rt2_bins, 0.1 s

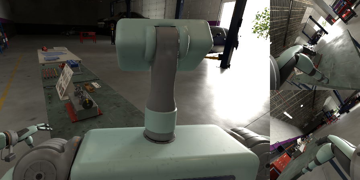R 402 -275 149, 21 98 -5, 98 -20 9, 81, tips 13 -10 103, 18 89 104, 3 90 105. L 355 432 202, 44 -25 -86, -75 43 -50, 81, tips 13 10 103, 18 -89 104, 3 -89 105. Base. Camera -207 82 666, 92 -10 -38, -10 -100 2

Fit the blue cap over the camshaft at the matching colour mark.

0 128 128 128 128 128 128 0 128 128 128 128 128 128 128 128 128 128 128 128 128 128 128 0 128 128 128 128 128 128 128 128 128 119 151 123
